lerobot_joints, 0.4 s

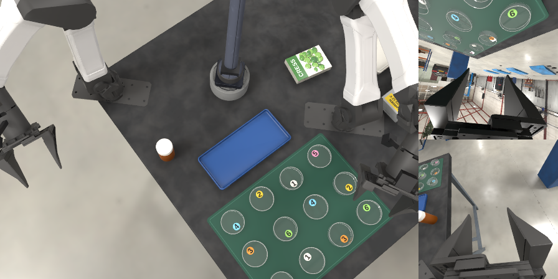R joints -51 -7 134 53 36 89, 324 -365 125, 62 52 -59, 64 -77 -1, 75. L joints -26 -41 140 40 57 -31, 291 332 124, 73 -24 -64, 31 95 -1, 75. Camera 472 20 974, -30 -5 -95, -14 99 -1
{"right_j1.pos": -50.9, "right_j2.pos": -6.7, "right_j3.pos": 134.4, "right_j4.pos": 53.4, "right_j5.pos": 35.9, "right_j6.pos": 89.1, "right_grip.pos": 100, "left_j1.pos": -26.3, "left_j2.pos": -40.5, "left_j3.pos": 140.0, "left_j4.pos": 39.7, "left_j5.pos": 57.1, "left_j6.pos": -31.4, "left_grip.pos": 100}

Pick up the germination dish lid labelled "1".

{"right_j1.pos": -50.9, "right_j2.pos": -6.7, "right_j3.pos": 134.4, "right_j4.pos": 53.4, "right_j5.pos": 35.9, "right_j6.pos": 89.1, "right_grip.pos": 100, "left_j1.pos": -10.3, "left_j2.pos": -32.4, "left_j3.pos": 137.0, "left_j4.pos": 31.9, "left_j5.pos": 71.3, "left_j6.pos": -17.2, "left_grip.pos": 100}
